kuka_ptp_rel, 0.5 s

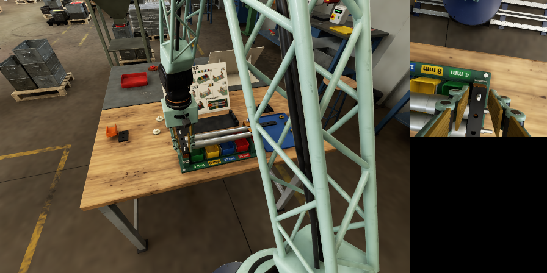R joints -14 28 128 0 25 14, 594 142 140, 0 0 -100, -1 100 0, 38. Torso joints 166. Base. Head -15 45. Camera 60 189 738, 68 -18 -71, -26 -97 0

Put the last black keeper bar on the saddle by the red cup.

PTP_REL {A1 5.92, A2 -3.34, A3 -3.06, A4 0.39, A5 6.52, A6 4.60}
GRIP(41.4)
